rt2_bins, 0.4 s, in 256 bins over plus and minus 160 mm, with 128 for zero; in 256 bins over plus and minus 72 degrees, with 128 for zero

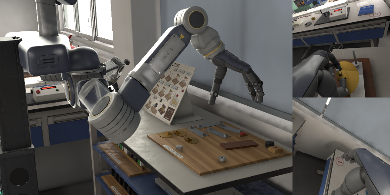R 401 -490 359, 0 0 -100, 97 -26 0, 96, tips 15 -12 123, 21 106 124, 4 106 125, -13 107 122, -28 104 102. L 486 759 95, 29 16 -95, 47 -88 0, 9, tips 18 -30 107, 19 -62 109, 6 -45 63, -10 -43 56, -22 -42 51. Base. Camera -241 -1439 651, 37 90 -24, 92 -39 -5

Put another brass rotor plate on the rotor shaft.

0 128 128 128 128 128 128 0 128 128 128 128 128 128 128 128 128 128 128 128 128 128 128 128 128 115 128 128 108 255 128 128 128 128 128 128 128 128 128 128 128 128 128 128 128 128 128 128
